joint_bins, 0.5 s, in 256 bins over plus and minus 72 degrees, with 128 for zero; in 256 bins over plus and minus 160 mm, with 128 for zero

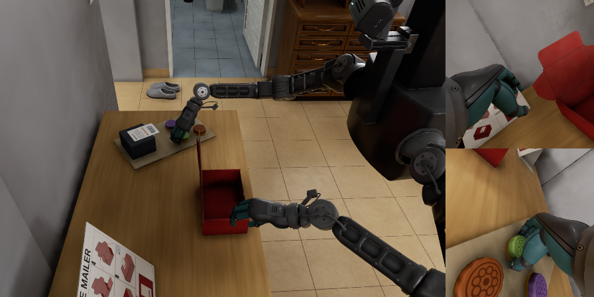R joints 30 43 -19 67 72 -61 -70, 631 -442 25, 22 -16 -96, 58 82 -1, 66, tips 15 6 124, 21 86 125, 4 87 125, -12 88 122. L joints 26 73 -39 135 20 -39 64, 513 192 235, 47 -28 -84, -82 23 -53, 39, tips 15 -20 124, 21 -74 125, 4 -74 125, -12 -75 122. Torso joints 279. Base. Camera 710 764 1017, -16 -73 -66, -98 18 5

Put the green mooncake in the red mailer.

128 128 128 128 128 128 128 144 128 132 128 128 123 128 128 123 128 128 123 128 128 128 128 128 128 128 128 105 128 128 128 128 128 128 128 128 128 128 128 128 128 128 128 128
